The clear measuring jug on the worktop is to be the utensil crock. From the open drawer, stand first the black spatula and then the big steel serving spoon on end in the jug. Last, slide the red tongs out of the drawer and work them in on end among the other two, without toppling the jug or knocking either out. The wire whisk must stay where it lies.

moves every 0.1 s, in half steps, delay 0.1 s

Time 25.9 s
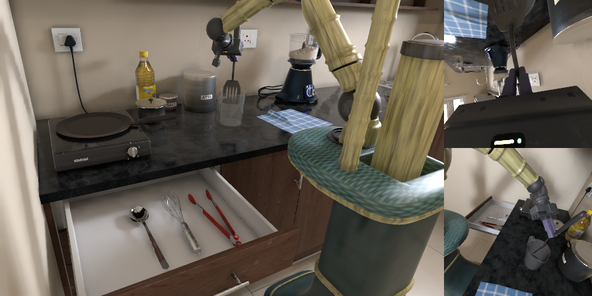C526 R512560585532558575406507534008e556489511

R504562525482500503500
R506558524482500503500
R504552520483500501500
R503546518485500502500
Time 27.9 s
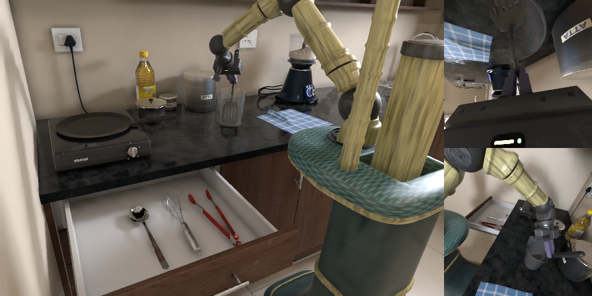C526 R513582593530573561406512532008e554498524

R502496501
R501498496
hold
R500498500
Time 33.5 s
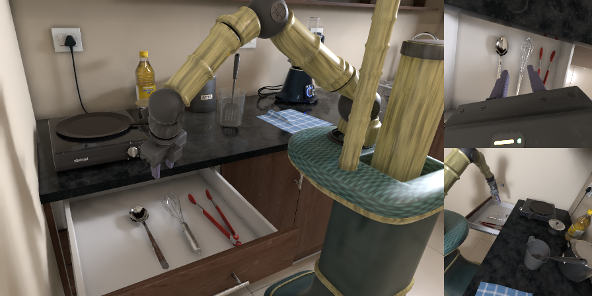C526 R462608429485591539565479573039e523510444

R482542444490528520500e490536457
R484548446490528520500
R483564456491524519500
R484580467491520516500
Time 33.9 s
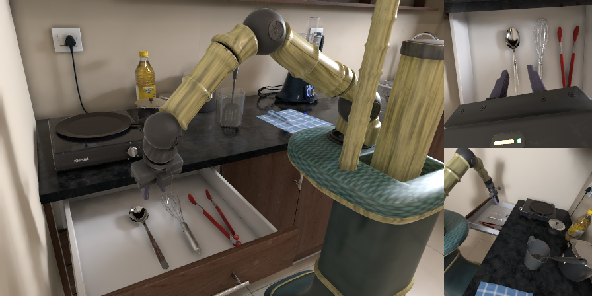C526 R459620418479591537581494559039e521519435

R485588487494512510500
R489586501
R492580509499502502500
R495572509
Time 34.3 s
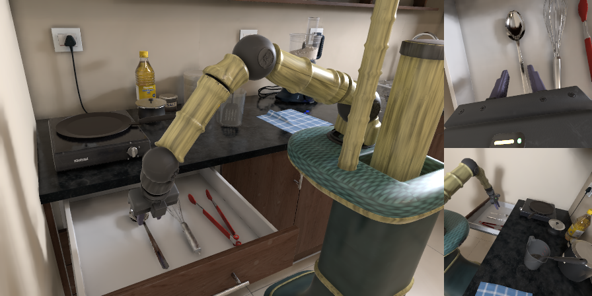C526 R456639417478591536585500553039e516532431

R495558509
R496542507
R499520502
R500504500
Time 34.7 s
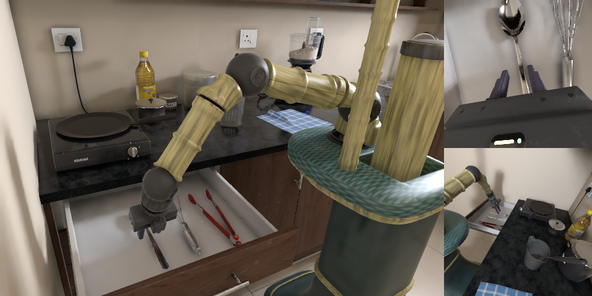C526 R455648418478591536585500553039e514540431

hold
hold
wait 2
R502500504
R505500504
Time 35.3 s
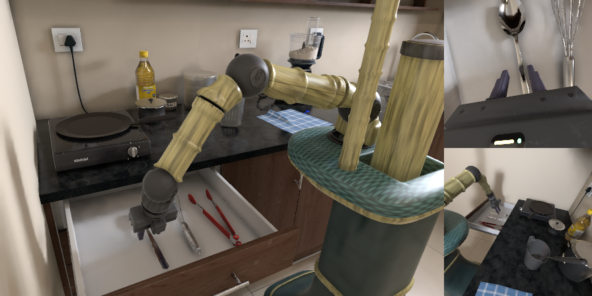C526 R455648419477591535584500553039e514539431

hold
hold
hold
hold
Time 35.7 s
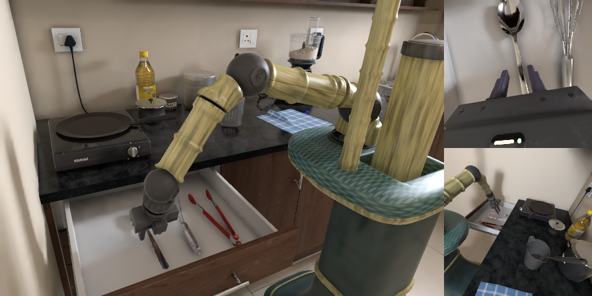C526 R456648418477591535584500554039e514539430

R499500504500500500494
R499504504
R500508503
R502510501500502500500
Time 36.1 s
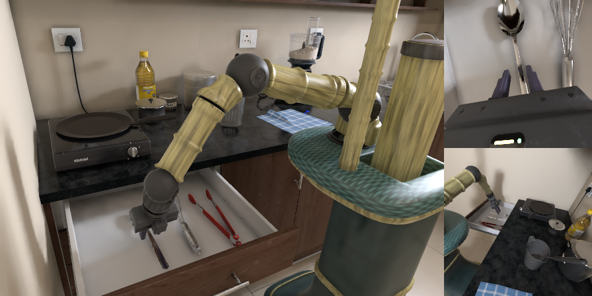C526 R456649419477591535584500554033e514540431

R503508500
R501508498
R500510500
R500512500
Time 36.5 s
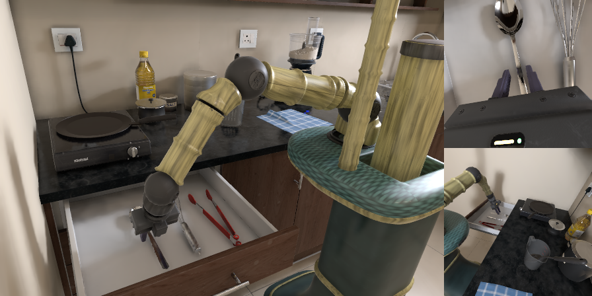C526 R456652419478591536585500553033e513541430

R500510497
R501510496
R501512498e502510489
R501512498
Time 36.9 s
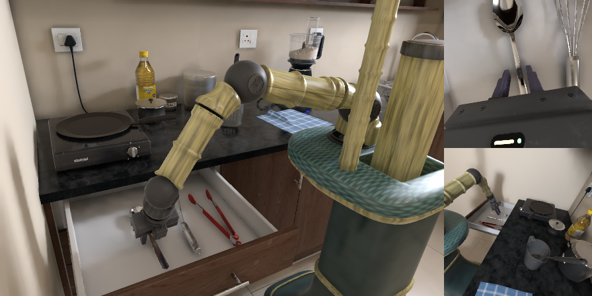C526 R456654419478591536585500553033e513544429

R501510498
R500510500
R500510500
R500500500
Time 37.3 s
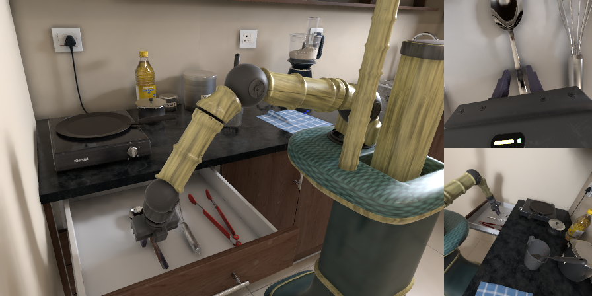C526 R456656419478591536585500553033e513545429

hold
R500500503
R500500503
hold
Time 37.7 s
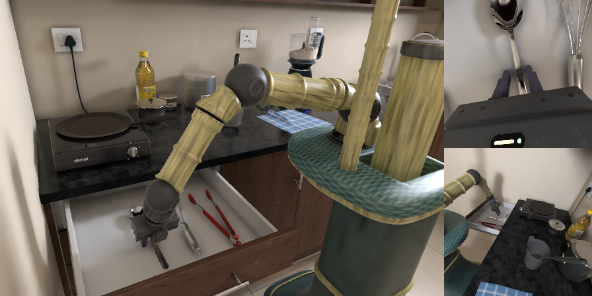C526 R456656419478591536585500553033e513545429

R500500497
R501500496500500500467
R500500500
R498500506
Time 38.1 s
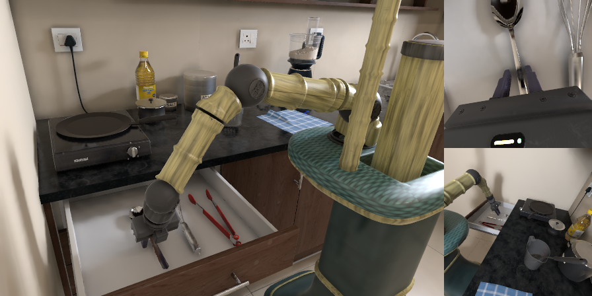C526 R456655418478591536585500553012e513545428

hold
hold
hold
hold
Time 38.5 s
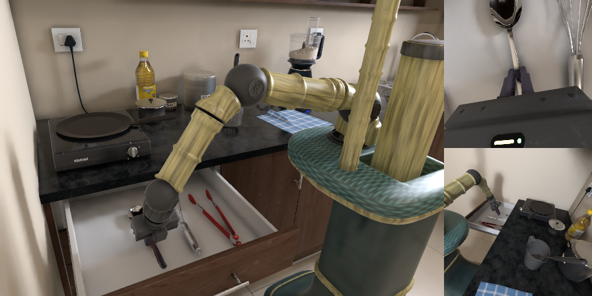C526 R456656419478591536585500553012e513545429

R500500500
hold
R504492493
R509476484
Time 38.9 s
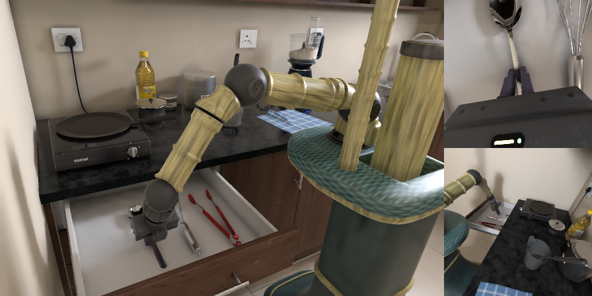C526 R456655419478591536585500553012e513544429

R514452475
R515426474503498500500
R513406477503496497500
R509394487503496497500
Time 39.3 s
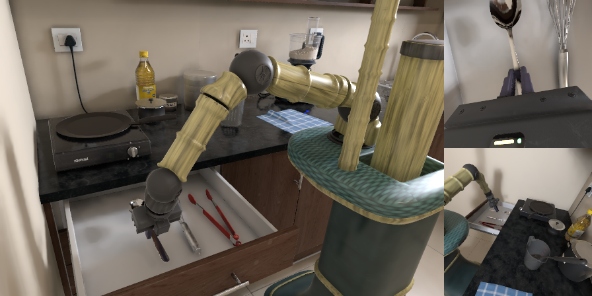C526 R459640414478591536584499554012e517533428

R503390503505494497500
R502390510507490492500
R505394518509486489500e524438524
R509402532512480486500e524440527
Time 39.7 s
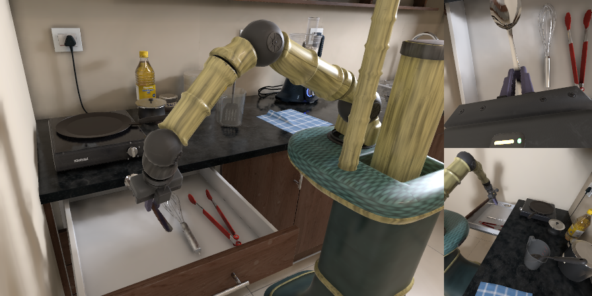C526 R460617415480590538579492560012e522518434

R515414543515476483500
R514426550517474480500
R516436551516472479500
R516440551516472479500
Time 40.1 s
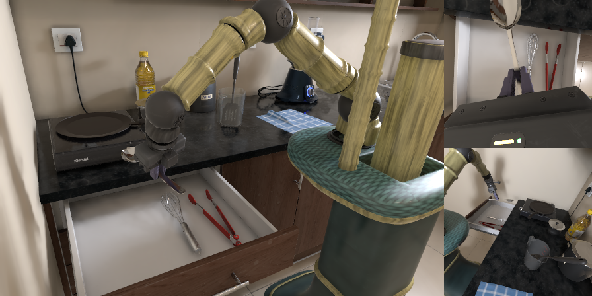C526 R463600425484588544563475573012e526508441

R517440553516472479500
R517440553516472479500
R520440553516472479500
R521442561516474479500
